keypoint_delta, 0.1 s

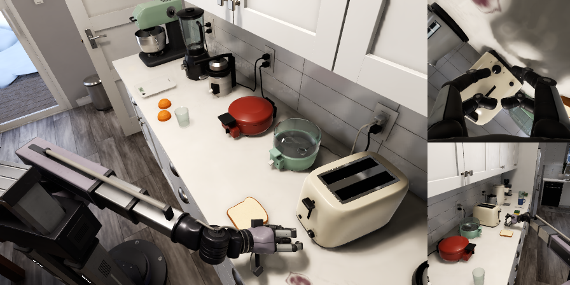R 157 718 357, 89 39 24, -46 69 56, 34, tips 18 -20 138, 18 30 147, -18 11 108, -18 -11 108. Camera 775, -7 68 73, 99 10 0

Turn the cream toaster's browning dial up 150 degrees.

R525502513501499493497505499t500499500i500500500m500500500r500500500
